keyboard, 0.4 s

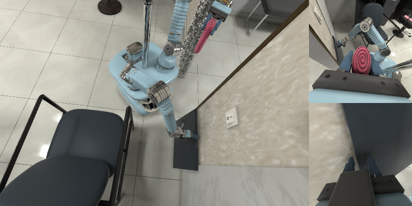R 388 1046 181, 81 58 -8, -57 82 6, 40. L 329 516 640, -45 57 -68, -83 -1 55, 45. Camera 1461, 9 92 39, 100 -10 0

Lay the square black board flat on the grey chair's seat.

R> d1 f12 L> x9
